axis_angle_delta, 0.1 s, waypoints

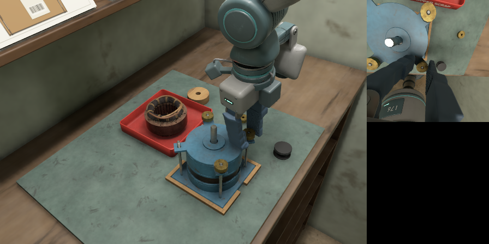R 431 -276 121, -7 -13 -99, -51 -85 14, 31. Camera 412 180 545, 25 -70 -66, -96 -28 -6

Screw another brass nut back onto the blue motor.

position: 0.0 0.0 0.0; rotation: -0.03 -0.25 -0.97 0.3; gripper: 0.0
